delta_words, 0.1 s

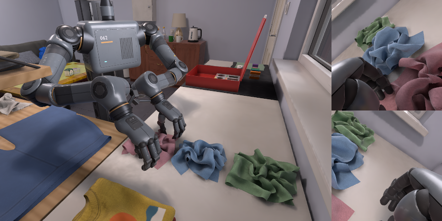R -57 366 400, 4 100 -3, 78 -5 -63, 27, tips 17 25 123, 25 69 125, 6 69 125, -15 69 121. L 16 419 589, 2 100 -2, -87 3 49, 29, tips 17 -24 124, 26 -69 125, 6 -70 125, -15 -70 121. Base. Camera 1199, 0 47 88, 100 0 0

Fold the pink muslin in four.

R right 0 open 1t500499500i500500500m500500500r500500500 L down 3 close 1t500500500i500500500m500500500r500499500 B500500500
